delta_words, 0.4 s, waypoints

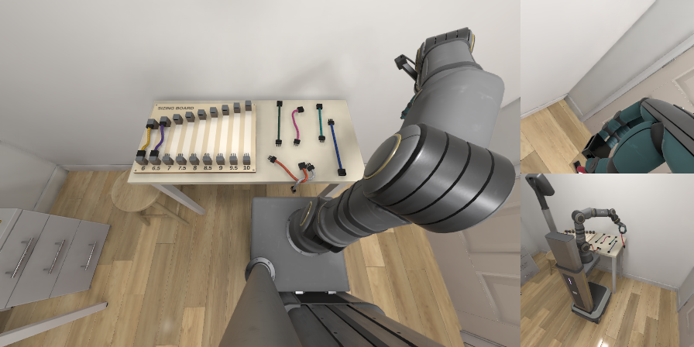R 437 389 361, 0 100 0, 99 0 17, 21, tips 13 21 105, 18 54 106, 4 54 105. Base. Head 0 66. Camera 1415, 0 91 41, 100 0 0

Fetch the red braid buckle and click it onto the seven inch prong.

R right 0 close 15t502520494i499489497m501490495 B507591499
